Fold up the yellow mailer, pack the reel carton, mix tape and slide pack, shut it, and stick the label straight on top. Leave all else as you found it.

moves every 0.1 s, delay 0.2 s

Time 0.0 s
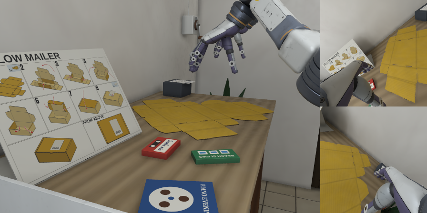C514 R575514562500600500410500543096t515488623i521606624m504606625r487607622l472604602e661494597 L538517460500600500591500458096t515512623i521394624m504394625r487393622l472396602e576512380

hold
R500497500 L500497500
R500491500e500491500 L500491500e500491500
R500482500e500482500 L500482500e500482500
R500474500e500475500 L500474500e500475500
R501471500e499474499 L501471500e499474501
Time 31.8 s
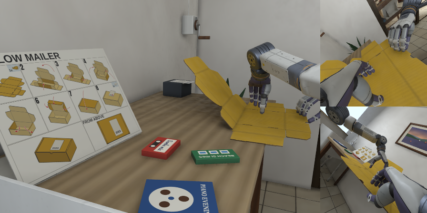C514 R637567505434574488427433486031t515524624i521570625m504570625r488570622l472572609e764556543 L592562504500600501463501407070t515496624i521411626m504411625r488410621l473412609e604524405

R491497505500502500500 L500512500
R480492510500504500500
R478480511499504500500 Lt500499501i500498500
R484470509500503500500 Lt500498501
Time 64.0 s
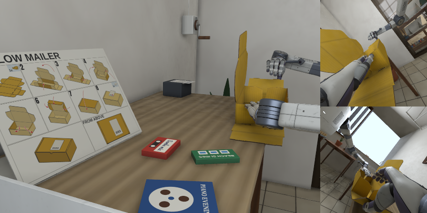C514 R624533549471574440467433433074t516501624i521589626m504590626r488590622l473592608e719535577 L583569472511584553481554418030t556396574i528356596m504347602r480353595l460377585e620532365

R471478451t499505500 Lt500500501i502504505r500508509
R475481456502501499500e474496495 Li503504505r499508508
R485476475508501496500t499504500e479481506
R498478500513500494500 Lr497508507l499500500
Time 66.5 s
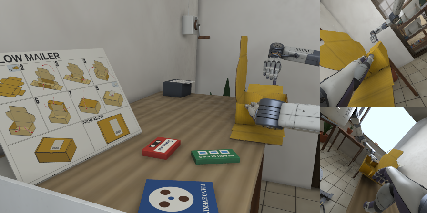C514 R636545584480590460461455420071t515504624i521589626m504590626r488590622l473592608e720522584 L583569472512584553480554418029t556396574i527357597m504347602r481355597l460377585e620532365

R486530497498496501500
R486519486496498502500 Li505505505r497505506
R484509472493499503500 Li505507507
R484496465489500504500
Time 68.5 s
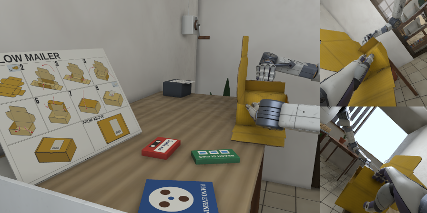C514 R610545534477582447468443425071t515504624i521590625m504590625r488590622l473592608e703535572 L584570472511584553479554418030t556396574i529356594m504347602r482355596l459375583e620532365

Ll500502502
Lr497504505l500503503
Lt501501500i501501502l501504504
R499502501m500499500 Li501501502r497505506
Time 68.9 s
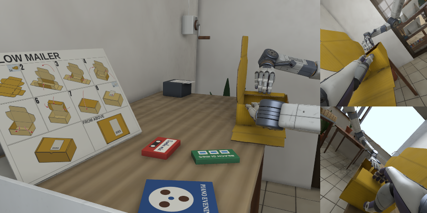C514 R608550532482590460464456418072t515504624i521590625m504591625r488590622l473592608e702533573 L584570472511584553480554418029t556396575i527357596m504347602r481355596l459375582e620531365

R496505500503499498500t500506500i500493500m500495500r500496500l500494501 Lt499500500i501502503r498507508l501503503
R489511497510498495500 Li500504505
R485515496516498493500i500493500m500495500r500496500l500494500 Lt501500500
R489515497515499494500t500505500i500499501m500501500r500496500l500496500 Lt500500499i500505506l501503504
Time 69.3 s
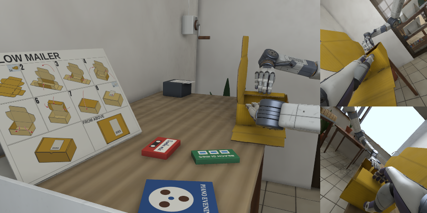C514 R608551532483591461464458417067t515507624i521587625m504589625r488588622l473588609e699532573 L584570472511584553479554418031t556397575i527355595m504347602r482355597l460376583e620531365

R495513500512500496500t500505500m500502500r500496500l500496500 Lt498499499
R499510501509500497500r500495500l500495500
R500508502508500497500t500504500r500495500 Lt497498499l501503504
R499507502508500497500t500504500r500495500l500496500 Ll501504505
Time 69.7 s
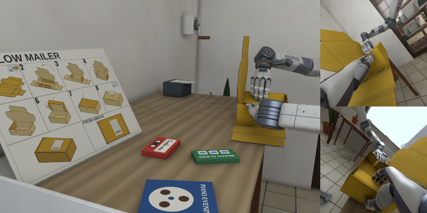C514 R605557532491598480463478410059t515513624i521585626m504588625r488582622l473581609e694529572 L584570472511584553479554418030t556397575i526357597m504347602r482356598l460376584e620531365

R499507502508500497500t500504500i500501500r500500499l500495500 Lt499499499i502504505l501505506
R499507502506500497500t500503500l500495500 Lt498499499
R500507503505500497500t500503500r500502500l500495500
R500507504t500503500l500495500 Lt500499499i502503504
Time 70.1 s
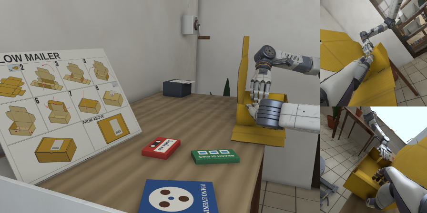C514 R606559533495599490463489408055t515517624i521586626m504589625r488581621l473575609e692528572 L583569472511584553479554419029t555396574i526356597m504347602r483356599l460377585e620531365

R500506504t500503500l500495500 Lt501500500i503503503r497505505
R500506504t500504499i500497500m500498500r500499500l500512500 Lt500499500
R500506504t500505499i500496500m500497500l500512500 Li503506506r497504504
R500506504i500496500m500497500 Lt500500499i503505505
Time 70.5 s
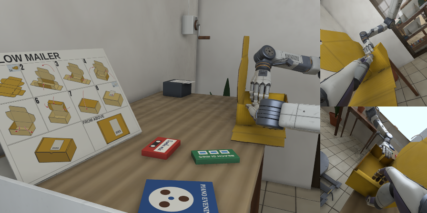C514 R606561534496600492463491408051t516521624i521586626m504588625r488582622l472574610e692528572 L583569472511584553479554419030t555396574i526355595m504347602r483357599l461378586e620531365

R500504504t500503500i500496500m500497500l500502500 Lt501500499i503506506r496503503l500504504
R500503504t500503500i500496500 Li504504504r496502503l499504504
R500503504i500496500m500498500 Li504505504r496502502
R498503504499500500500t500502500i500495500m500498500l500501500 Li505504503
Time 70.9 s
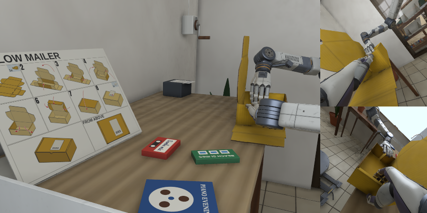C514 R607562535497600492462491408044t516526623i521584626m504585625r488582621l473583610e693528573 L583569472511584553480555419029t554396574i525357598m504347602r483356599l461378586e620531365

R497502504498500501500t500502500m500498500r500499500 Li505504502l498503504
R497502503m500498500 Lt501500499r495503503
Rt500503500i499495500m500498500r500499500l500501500 Lt501500500i504503501r495504504
Rt500504499i499494499m500497499r500499500 Li503503501r495504503l499502502
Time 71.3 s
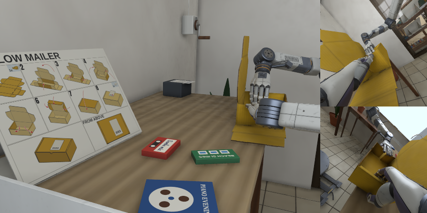C514 R606563536496599490463489408040t516528623i522582626m504583625r488582621l473584610e693528572 L584569472511584554479555419027t556396573i528359599m504347602r483354597l460378587e620532365

Rt500505499i499493499m500497500r500499500 Li502502501r496505504
Rt500505499i500493499m500496500r500498500l500501500 Li501501500r496504503
Rt500505499i500493500 Lt501501501i501499499r496505504
R499500501t500506498i500492499m500496499r500498500 Li500498499r496504503l500502501
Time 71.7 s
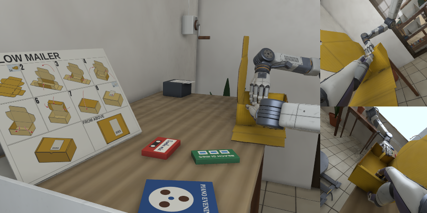C514 R606563536496599490463489408033t516532623i521579625m504581625r488581621l473585610e693528572 L584569472511584553479554419027t556396574i529361599m504347602r482354597l460378587e620532365

Rt500507498i500492499m500496499r500498500 Li500498499r496505504l500502501
Rt500508498i500492499r500498500 Li499499500r497504502l500501500
R498501500t501509498i500492499m500497500r500498500 Ll501501500
Rt501510497i499492499m500497500r500498500 Lt499500500i499500501r497502500l501501500
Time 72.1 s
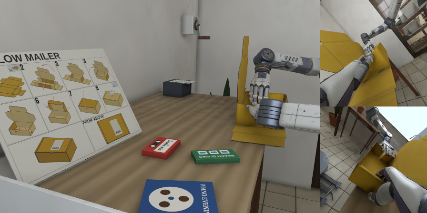C514 R606563536496599490462490408025t516536622i521575625m504576624r488578621l473586610e694528573 L584569472510584553479554419029t556396574i529358597m504347602r481354597l459379587e620532365

Rt501512496i499491499m500496500r500498500 Lr498503501l500501500
Rt501513495i499490498r500497500 Lr498502501l500500499
Rt501514495m500496499 Lr499502501l500500498
Rt502516494i500489498m500496499r500497500 Lt499499500i500502503l500500498
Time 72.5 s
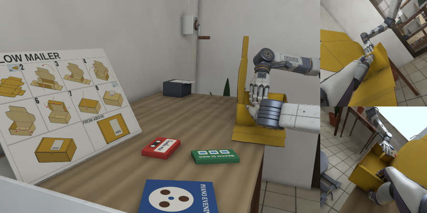C514 R606563537496599490462489408023t516536622i521574625m504575625r488576622l473586610e693528572 L584570472510584553479554418030t556396574i527356595m504347602r481357597l460376585e620532365

Rt502517494r500497499 Lr499502502l500500498
Rt502518493i500489498m500496499r500497499 Lr499502503l499499497
R500501498t502519492 Lt501500500i501503504r499502503l499499497
Rt502520492i499488497m500495499r500498500 Li501504505l499498495
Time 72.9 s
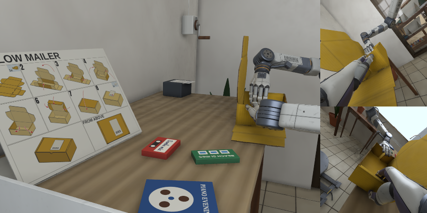C514 R606563537496599490462489408022t516536622i521573625m504573624r488573621l473586610e693528572 L584570472511584552480554418030t555396574i526355595m504347602r481356595l460375583e620531365

Rt503521491i499487497 Lr500502504l499498495
Rt503522491 Li502504505l498498495
Rt503524490i500486497m500495499r500497500l500499500 Ll498498494
Rt503525489 Ll498498494
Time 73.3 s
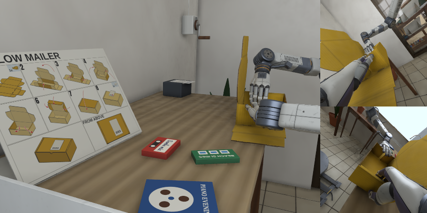C514 R606563536496599490462489408021t516536622i521572625m504573624r488572621l473586610e694528573 L583570472511585552480553418030t555396574i526355595m504347602r482353594l460374582e620531365

Rt503526488i500485496m500494498 Ll498498494
Ri499484496r500496499 Li503504505r498504506l498497493
Rt504527487l500499500 Li503505506r498505506l498497493
R499500498 Lr499507509l498497493
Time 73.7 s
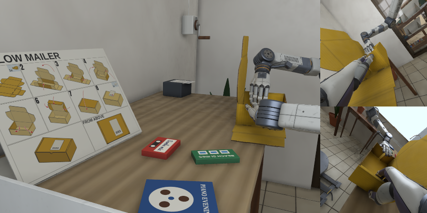C514 R606563536496599490462489408020t516537623i521572625m504572624r487572622l473585610e694528573 L583570472512585552480553418030t555396575i526354594m504347602r483352593l459373580e620531365

Lt501500499r498507508l499498494
Lr498507508l499498494
Rl500499500 Li502505505l500498495
Lr498508509l500500498
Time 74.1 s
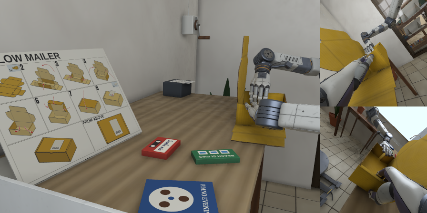C514 R606563537496599490462490408019t516537622i520571625m504571624r487571621l473584610e694528573 L583570472512584552480554418030t556396575i527355595m504347602r483352594l458372577e620531366

R499501498 Li502506506r498508509l501503504
Li502506506r498509509l501503505
Lr497509509l501503504
Lr497509509l501502502
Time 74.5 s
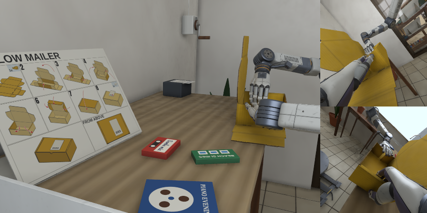C514 R606563537496599490463490408018t516537622i520570625m504571624r487571621l473583610e694528573 L583570472511584553480554418029t556396574i527358598m504347602r483354596l459374582e620531365

Li502504504
R499500498 Lt499499499i502503503l501504504
Ll501503503
hold
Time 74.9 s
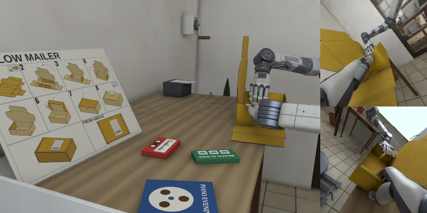C514 R606563537496599490463489408018t516538622i520570625m504571624r487571621l473583610e694528573 L583570472511584553480554418029t556396574i527359598m504347602r483355597l460376583e620531365

Li501502503l501501502
Ll501502502
Lr497507508l501502503
Li501503504l501503504
Rt503526487 Lt499499500
Li501503503r497507507l501504505
Li501506506
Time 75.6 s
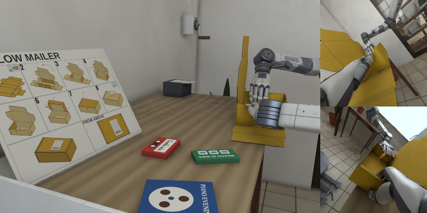C514 R607563537496599490462489408018t516538622i520570625m504571624r487571621l473583610e694528573 L583570472511584553479554418030t556396574i527356596m504347602r483355597l460376584e620531365

Lt498499500i501505505l502504504
Lt499500500i501503502r497507507
Li501502501l502504505
Lt497499500
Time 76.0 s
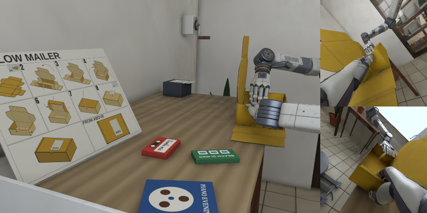C514 R607563537496599490462489408018t516538622i520570625m504571624r487571621l473583610e694528573 L583570472511584553479554419028t556396574i527359599m504347602r482356598l460377584e620532365

Li501502502
hold
Lt500501500r497506506
Ri500486496r500497500
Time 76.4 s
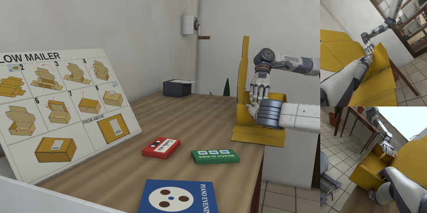C514 R607563537496599490462489408018t516538622i520570625m504571624r487571621l473583610e694528573 L583570472511584553479554419027t555396574i527359599m504347602r482356598l460377585e620532365

Li501501502
Lt503501500
R498500498r500496499 Lt504501500
Li501500501
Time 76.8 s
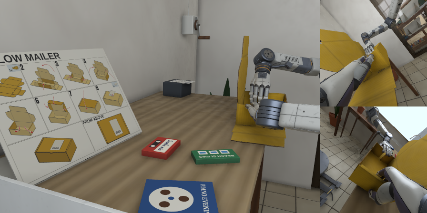C514 R607563537496599490462489408017t516538622i521570625m504571624r487570621l473583610e694528573 L583570472511584553479554419029t556397574i527358598m504347602r482356598l460377585e620532365

Lt501501501r497505506
Lt499500501i500501501
Li500502502r498505506
Lt500499500r498507507l501504504
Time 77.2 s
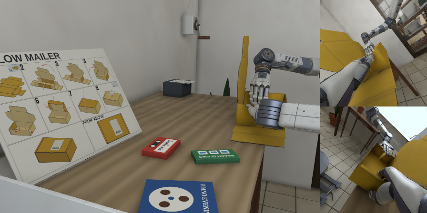C514 R607563537496599490462490408017t516538622i521570625m504571624r487570621l473583610e694528573 L583569472511584553479554419031t557397575i527355596m504347602r482354597l460377585e620531365

Lt498499499r498509509
Lt498498499i502503503r498508508l501503503
Lt499499499i502501501r497505504l501504503
Lt499499499i503502502
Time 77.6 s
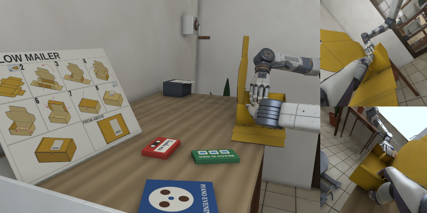C514 R607563537496599490462490408016t516538622i521569624m504570624r487570621l473583610e694528573 L583569472511584553480554419030t556396575i525357597m504347602r483356599l461377585e620531365

Li503501500r497504504
Li503502501l500502503
Lt498499500i504501500r497503504l500502502
Li504501500r497504504l500503503
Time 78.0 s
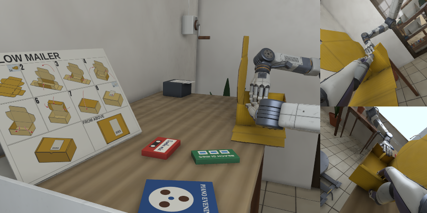C514 R606563537496599491462490408016t516539622i521569624m504570623r487569621l473583610e694528573 L583569472511584553480554419030t556396574i525356597m504347602r482356598l461377584e620532365

Rt504527488i500486497m501496500 Lt497499500i504502501l500505505
Lt499499500i504501499l500506506
Rt504527487m500496499 Li505501499
Lt498499499i505500497l500506507
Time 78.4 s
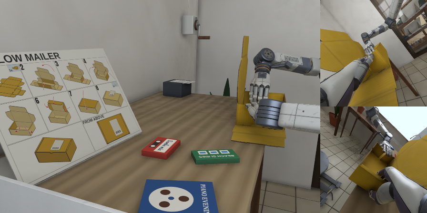C514 R606563537496599491462490408015t516539622i521568625m504569624r487569621l473583610e694528573 L583569472511584553479554419030t556396574i526356597m504347602r482356598l461377584e620531365

Lt495498500r497503503
Lt499500500i503499496l500505506
Lt498500500i501501499
Rt503528486i499485496m500495499 Li499501501r499504504
